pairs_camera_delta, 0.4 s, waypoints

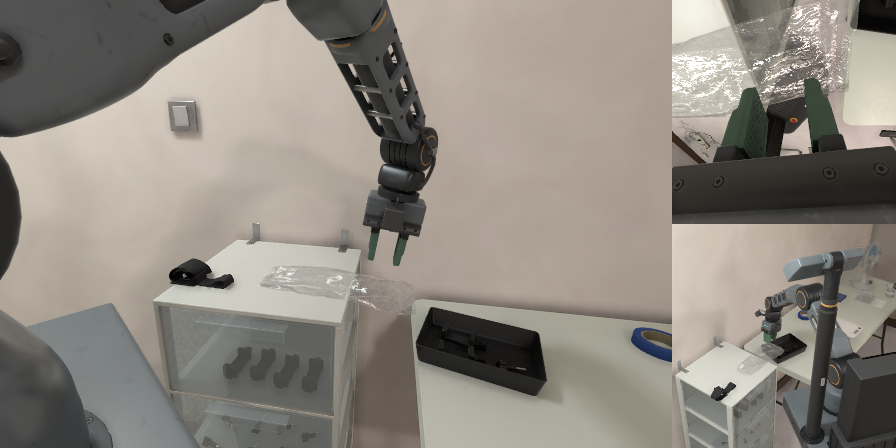R 87 52 602, -16 94 31, 97 21 -12, 34. Camera 429, 2 -96 -28

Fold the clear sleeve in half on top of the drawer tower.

position x=-97 y=-1 z=+16 rotation rx=-1.8 ry=+2.1 rz=-7.4 grip=+12
